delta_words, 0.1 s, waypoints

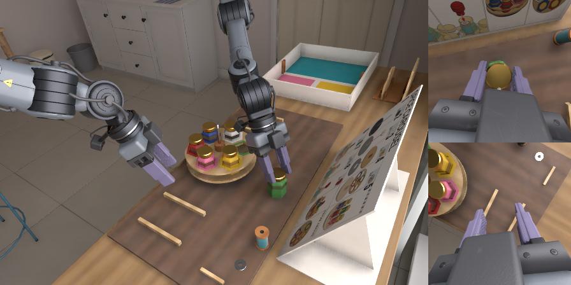R -151 452 491, 42 91 2, 4 0 -100, 50. L 105 555 561, 23 90 -36, -84 0 -54, 42. Base. Camera 1402, -6 62 79, 99 10 0

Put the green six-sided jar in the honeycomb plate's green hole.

R right 24 down 12 near 7 cw 7 L left 4 up 39 away 7 cw 5 close 13 B500500500
